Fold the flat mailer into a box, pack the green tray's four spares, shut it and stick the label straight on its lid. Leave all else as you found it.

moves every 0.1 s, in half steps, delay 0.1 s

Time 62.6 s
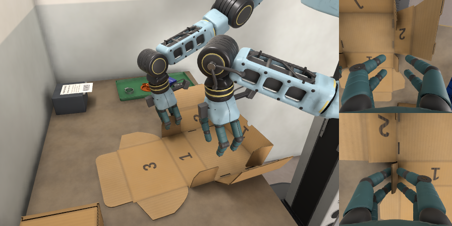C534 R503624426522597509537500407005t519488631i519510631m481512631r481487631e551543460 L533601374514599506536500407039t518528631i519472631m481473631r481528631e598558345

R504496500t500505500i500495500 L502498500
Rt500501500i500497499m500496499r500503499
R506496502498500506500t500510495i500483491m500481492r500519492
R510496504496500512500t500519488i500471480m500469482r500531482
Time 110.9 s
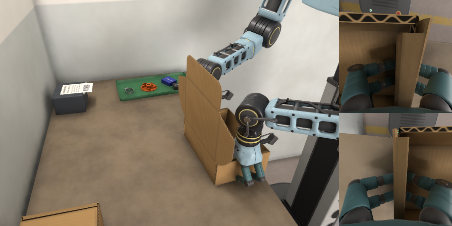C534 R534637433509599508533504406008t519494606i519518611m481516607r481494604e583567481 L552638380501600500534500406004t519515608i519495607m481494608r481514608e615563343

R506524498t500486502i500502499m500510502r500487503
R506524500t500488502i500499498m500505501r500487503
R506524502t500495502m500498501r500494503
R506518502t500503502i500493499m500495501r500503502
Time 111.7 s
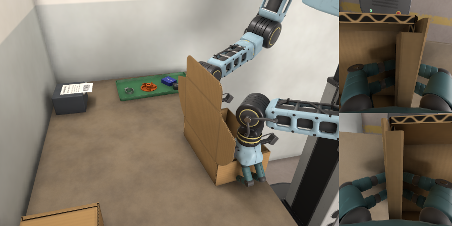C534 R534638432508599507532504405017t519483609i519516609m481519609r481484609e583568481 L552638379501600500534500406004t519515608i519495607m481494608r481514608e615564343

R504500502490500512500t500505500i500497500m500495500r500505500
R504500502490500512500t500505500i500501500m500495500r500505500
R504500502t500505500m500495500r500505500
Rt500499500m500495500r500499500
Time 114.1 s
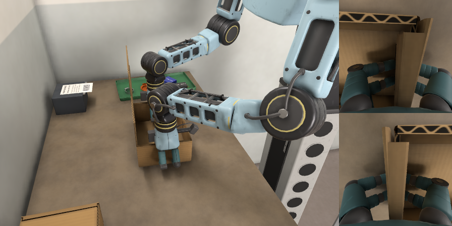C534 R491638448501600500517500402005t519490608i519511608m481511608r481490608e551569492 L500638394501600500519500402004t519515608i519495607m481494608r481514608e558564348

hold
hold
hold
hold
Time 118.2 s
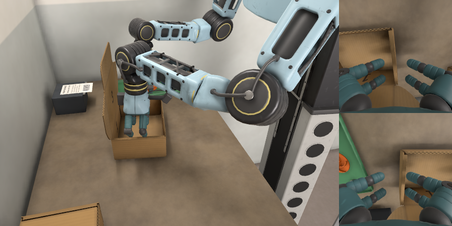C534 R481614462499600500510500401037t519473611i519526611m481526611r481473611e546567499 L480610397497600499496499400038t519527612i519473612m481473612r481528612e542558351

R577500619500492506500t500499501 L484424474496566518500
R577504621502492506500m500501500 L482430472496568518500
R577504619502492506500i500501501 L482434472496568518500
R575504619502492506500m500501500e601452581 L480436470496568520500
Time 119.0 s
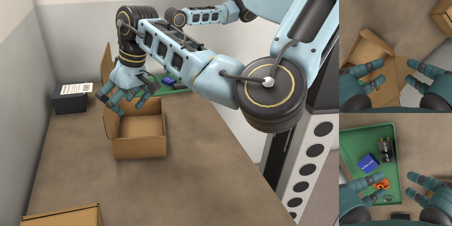C534 R504615499492600498518500402039t519472612i519528612m481527612r481472612e579556527 L474587389476597505430486430038t519527612i519473612m481473612r481528612e540547333

L482438472496564518500
L484448476496554516500
L488458480498544512500
L494474488
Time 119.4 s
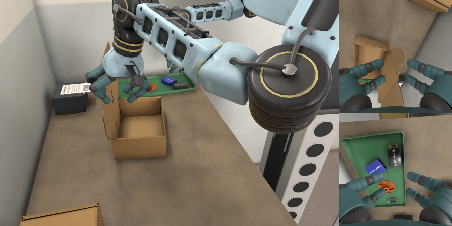C534 R506615504491600499519501402039t519472612i519528612m481527612r481472612e583552530 L470577384469594512412477458038t519527612i519473612m481473612r481528612e541541326

L498486494500514504500
hold
hold
hold
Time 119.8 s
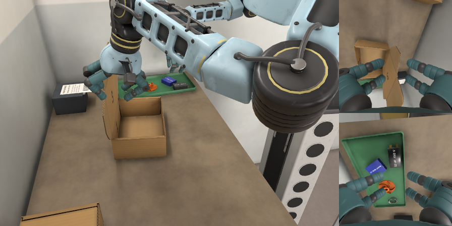C534 R507615504491600500519501402039t519472612i519528612m481527612r481472612e583552530 L470575383468594515409475466038t519527612i519473612m481473612r481528612e541539324

hold
hold
R504500498
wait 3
Lt500501501i500499501m500499501
Lt500506506i500494506m500495506r500505506
Lt500517515i500483515m500483515r500517515
Lt500529518i500470518m500470518r500530518
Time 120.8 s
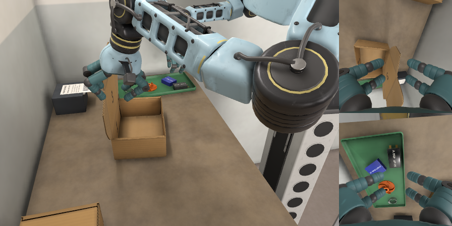C534 R507615504491600500519501402039t519472612i519528612m481527612r481472612e583552530 L470575383468594514409475466042t519529613i519471613m481471613r481529613e541539324

Lt500528513i500471514m500471514r500529514
Lt500522505i500481507
Li500487501m500487501r500513501
hold
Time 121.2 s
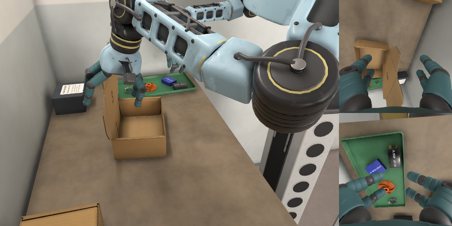C534 R507615504491600500519501402039t519472612i519528612m481527612r481472612e583552530 L470575383468594514409475466104t519561631i519441631m481441631r481559631e541539324

hold
Rm500501501r500499501
Rt500495506i500505506m500505506r500495506
Rt500483515i500517515m500517515r500483515
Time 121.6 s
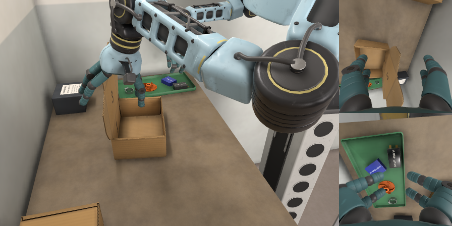C534 R507615504491600500519501402040t519472612i519528612m481528612r481472612e583552530 L470575383468594514409475466112t519566631i519434631m481434631r481566631e541539324

Rt500470518i500530518m500530518r500470518
Rt500468513i500529514m500529514r500471514
Rt500479505i500519507
Rt500490500i500513501m500513501r500487501
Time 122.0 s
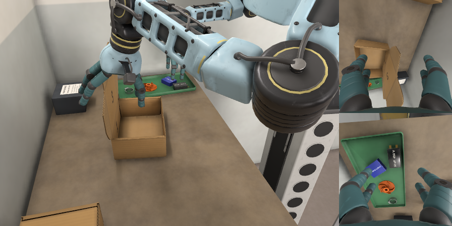C534 R507615504491600500519501402101t519439631i519557631m481557631r481443631e583552530 L470575383468594514409475466112t519566631i519434631m481434631r481566631e541539324

hold
Rt500499500
Rt500501500i500500499m500500501r500501500
R504500500i500499500m500499500r500501500
R504502500500498500500t500504500i500496500m500496500r500504500
R506504502t500504501i500494502m500493502r500506502
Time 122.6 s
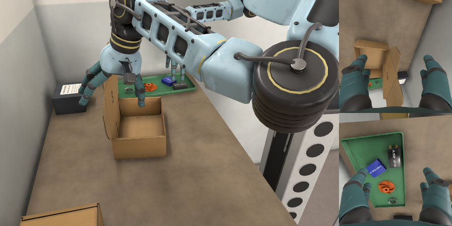C534 R507615504491600500519501402112t519435631i519565631m481565631r481436631e583552530 L470575383468594514409475466112t519566631i519434631m481434631r481566631e541539324

R508506502500498498500t500505500i500495500m500496500r500504500
R510506502500498498500t500503501i500496501m500496501r500504501
R510506502500498496500t500506501i500491502m500491502r500510502
R508506502t500503499i500497499m500497499r500503499
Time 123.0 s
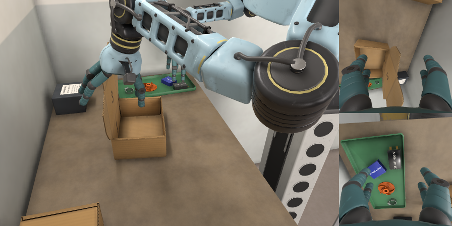C534 R508616504492600499520501402103t519440632i519559632m481560632r481440632e584552530 L470575383468594514409475466112t519566631i519434631m481434631r481566631e541539324

R508506502500498498500
R508506502500498498500t500502499i500500498m500500498r500500498
R508506502500496498500t500505500i500497499m500498499r500503499
R508506502t500505500i500496500m500496500r500504500
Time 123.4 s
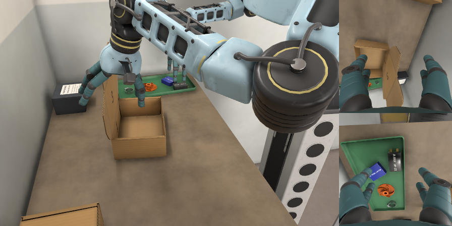C534 R509617504494600499521501402096t519444631i519556631m481556631r481444631e584552530 L470575383468594514409475466112t519566631i519434631m481434631r481566631e541539324

R508506502500498498500t500505500i500495500m500495500r500505500
R508506502500498496500t500505500i500495500m500495500r500505500
R508504502t500505500i500495500m500495500r500505500
R508504502t500505500i500495500m500495500r500505500
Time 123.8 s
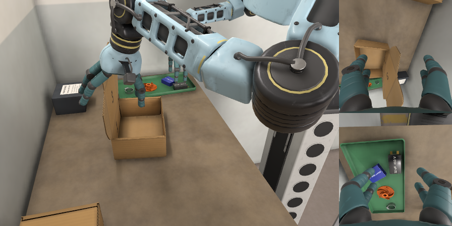C534 R510618505495600499522500403085t519450631i519551631m481551631r481449631e584551531 L470575383468594514409475466112t519566631i519434631m481434631r481566631e541539324

R510506502500498498500t500505500i500495500m500495500r500505500
R510506502500498498500t500504500i500495500m500495500r500505500
R508508502500498498500t500505500i500495500m500495500r500505500
R508508502500498498500t500504500i500495500m500495500r500505500
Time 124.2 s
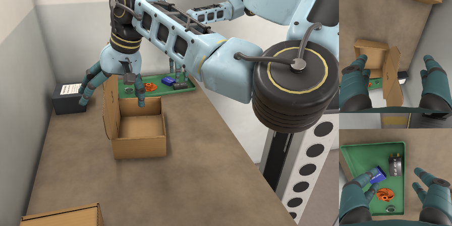C534 R511619505497600499523500403073t519456631i519546631m481546631r481455631e584551531 L470575383468594514409475466112t519566631i519434631m481434631r481566631e541539324

R508508502500498498500t500505500i500495500m500495500r500505500
R508510502500498498500t500504500i500495500m500495500r500505500
R508510502500498498500t500505500i500495500m500495500r500505500
R508514502500498498500t500504500i500495500m500495500r500505500
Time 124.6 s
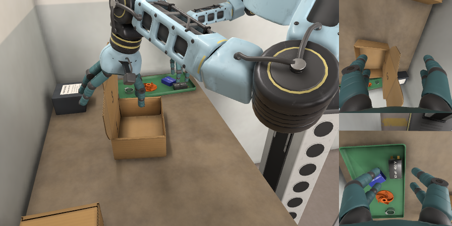C534 R512621506498600499525500403063t519461631i519540631m481540631r481460631e584551531 L470575383468594514409475466112t519566631i519434631m481434631r481566631e541539324

R508518502502498498500t500505500i500495500m500495500r500505500
R506528502502498498500t500504500i500495500m500495500r500505500
R504538502t500504500i500495500m500495500r500505500
R502540500t500502500i500497500m500497500r500503500e496512486
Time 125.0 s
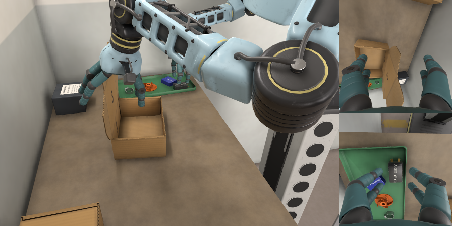C534 R513624506499600500526500403052t519467631i519535631m481535631r481465631e584551531 L470575383468594514409475466112t519566631i519434631m481434631r481566631e541539324

R502534500t500506499i500491499m500490499r500509499e498512486
R502522498t500502500i500496500m500496500r500504500
Rt500499500i500499500m500499500r500501500
R502502500m500503500r500497500
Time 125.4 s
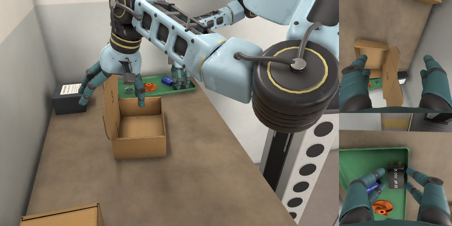C534 R513630506500600500526500403041t519472631i519528631m481528631r481472631e583553529 L470575383468594514409475466112t519566631i519434631m481434631r481566631e541539324

Rt500498500i500502500
Rt500505500i500495500m500495500r500505500
Rt500505500i500495500m500495500r500505500
hold
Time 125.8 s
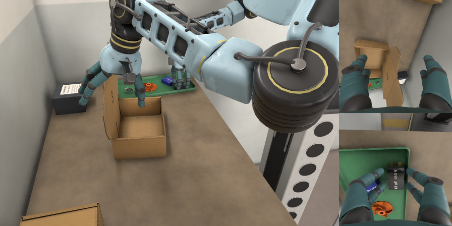C534 R513630506500600500526500403043t519470631i519529631m481530631r481470631e583553529 L470575383468594514409475466112t519566631i519434631m481434631r481566631e541539324

Rt500505500i500495500m500495500r500505500
Ri500495500m500495500r500505500
Rt500502500i500499500m500498500r500501500
Rt500504499i500493498m500493498r500507498
R502500500t500509497i500485495m500485495r500514495
R502498500t500513496i500479493m500480493r500520493
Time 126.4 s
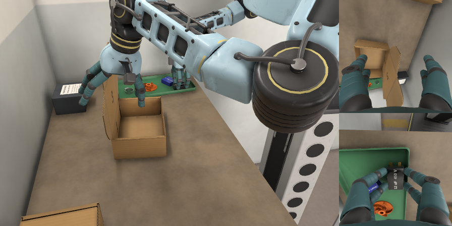C534 R513630506500600500526500403032t519475631i519524631m481524631r481476631e583553529 L470575383468594514409475466112t519566631i519434631m481434631r481566631e541539324

R502482500t500512496
R500462498
R486438488498502502500
R468422474498502504500
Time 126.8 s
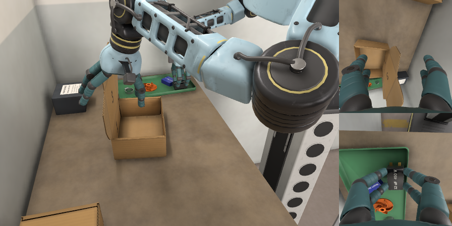C534 R513626506499600500526500403030t519477630i519523631m481524631r481477630e584552530 L470575383468594514409475466112t519566631i519434631m481434631r481566631e541539324

R441426451498504506500
R417436433500506510500e430542469
R401448421498508512500e415550453
R397454417498508512500e407550445
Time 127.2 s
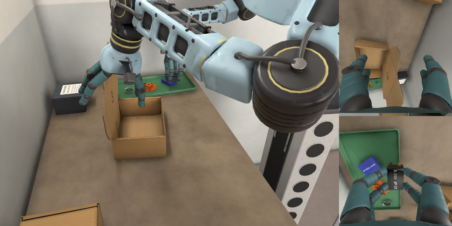C534 R503615498496600499523500403030t519477630i519523631m481524631r481477630e578555529 L470575383468594514409475466112t519566631i519434631m481434631r481566631e541539324

R397458413498508512500e403542441
R403460407498508512500e403536435
R419466393498508512500e413530427
R443474379498508508500
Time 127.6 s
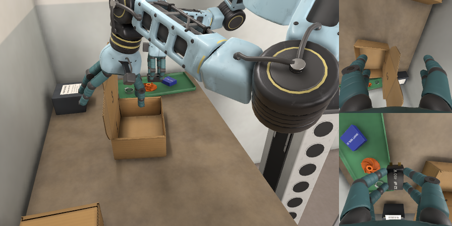C534 R486609484489599499519501402030t519477630i519523631m481524631r481477630e562562519 L470575383468594514409475466112t519566631i519434631m481434631r481566631e541539324

R470486366498508506500
R490494360498506502500
R502498356498506502500
R508500356498506500500
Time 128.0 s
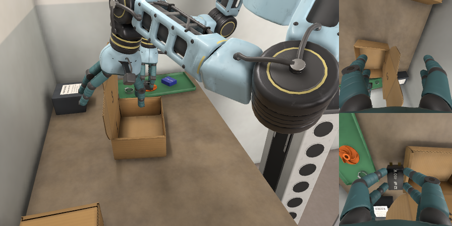C534 R480607462487599499514501401030t519477630i519523631m481524631r481477630e551566506 L470575383468594514409475466112t519566631i519434631m481434631r481566631e541539324

R508500358498506500500
R508500364498506500500e473498402
R507500384498504500500
R507498408
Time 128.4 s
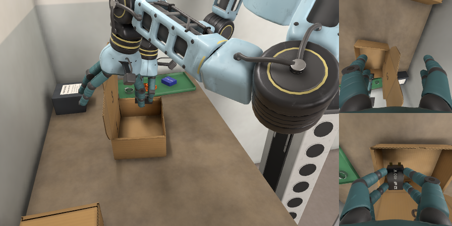C534 R481607439487599499510501401030t519477630i519523631m481524631r481477630e545567491 L470575383468594514409475466112t519566631i519434631m481434631r481566631e541539324

R507498444498502500500
hold
hold
hold
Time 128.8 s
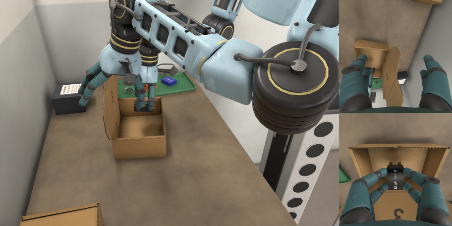C534 R482607429488599499509500400030t519477630i519523631m481524631r481477630e544566482 L470575383468594515409475466112t519566631i519434631m481434631r481566631e542539324

hold
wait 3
R500500504
hold
hold
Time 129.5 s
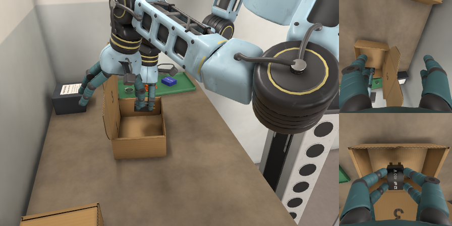C534 R482607429488599499509500400030t519477630i519523631m481524631r481477630e544566482 L470575383468594515409475466112t519566631i519434631m481434631r481566631e542539324

hold
R502518502500500490500
R502538502500500482500
R500564502502500480500
R500578504502500482500
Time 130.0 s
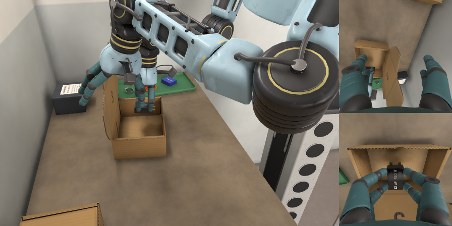C534 R482610429492600499510500400030t519477630i519523631m481524631r481477630e543566481 L470575383468594515409475466112t519566631i519434631m481434631r481566631e542539324

R500584502
R502578502
R502564502
R502546502
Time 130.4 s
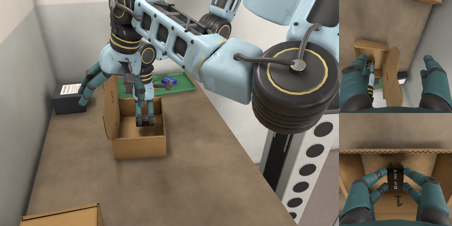C534 R482623429500600500510500400030t519477630i519523631m481524631r481477630e541565479 L470575383468594515409475466112t519566631i519434631m481434631r481566631e542539324

R502526502
R502512502t500508498i500485496m500485496r500514496
Rt500503500i500495499m500495499r500505499
Rt500499500i500501500m500501500r500499500
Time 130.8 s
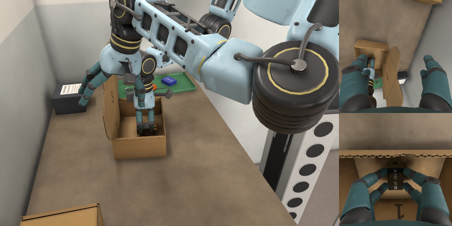C534 R482629430500600500510500400031t519476630i519523631m481524631r481477631e540565479 L470575383468594515409475466112t519566631i519434631m481434631r481566631e542539324

Rt500497500i500503500m500503500r500497500
Rt500496500i500504500m500504500r500496500
hold
Ri500503500m500503500r500497500
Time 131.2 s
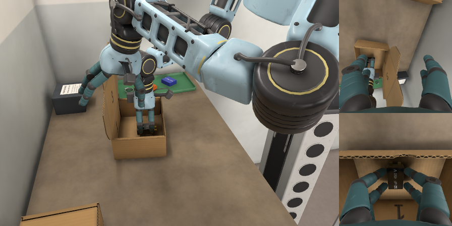C534 R482629430500600500510500400037t519473631i519526631m481526631r481474631e541565479 L470575383468594515409475466112t519566631i519434631m481434631r481566631e542539324

Rt500499500
R502496502t500499500i500502500r500498500
R502478502t500499500
R502456502
R502420502498500504500
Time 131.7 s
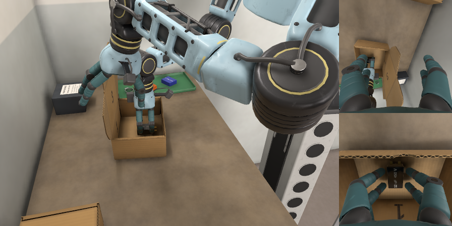C534 R482628430500600500510500400042t519471631i519529631m481529631r481471631e541565479 L470575383468594515409475466112t519566631i519434631m481434631r481566631e542539324

R502394506498500510500
R500388530498498516500t500499500
R497400560500496518500
R493434598500494518500e525510570
